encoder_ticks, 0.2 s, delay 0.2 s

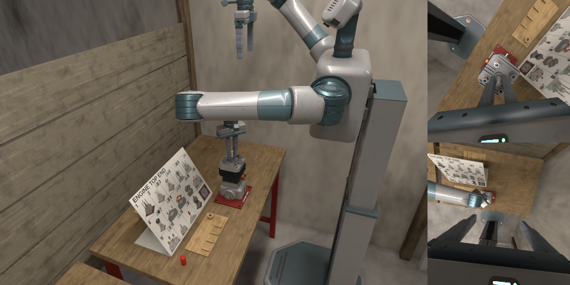R joints 133 24 -90 103 -47 97 -98, 438 -61 705, 0 0 -100, 0 -100 0, 128. L joints 93 24 -114 121 -100 69 -127, 465 70 246, 0 -1 -100, 71 71 0, 20. Torso joints 925. Base. Camera 50 1110 977, 38 -78 -50, -91 -40 -6
3567,2322,1020,3220,1511,3156,929,128,3108,2320,753,3424,912,2833,605,20,925,0,0,2048

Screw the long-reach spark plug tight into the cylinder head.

3567,2323,1020,3221,1511,3156,929,128,3124,2311,733,3426,915,2817,227,30,925,0,0,2048
